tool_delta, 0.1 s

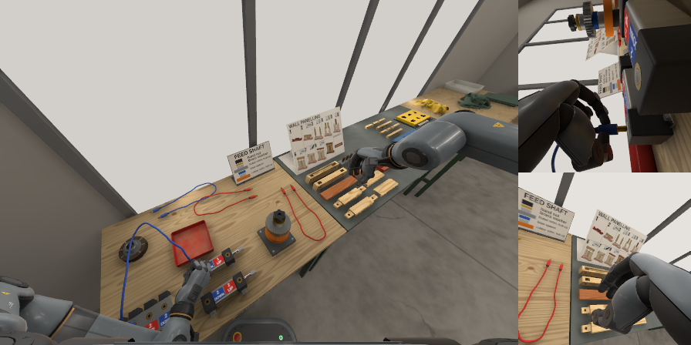R 308 397 372, 0 100 0, 0 0 100, 27, tips 17 25 124, 25 68 124, 6 69 125, -15 69 121. L -225 669 195, -48 47 74, -69 31 -65, 2, tips 14 -30 108, 24 -52 111, 6 -45 63, -14 -43 56. Base. Camera 748, 0 71 70, 100 0 0

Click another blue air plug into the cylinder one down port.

R500500500t500500499i500500500m500500500r500500500 L503501500500500500498t504492497i499510494m500500500r500500500 B500500500
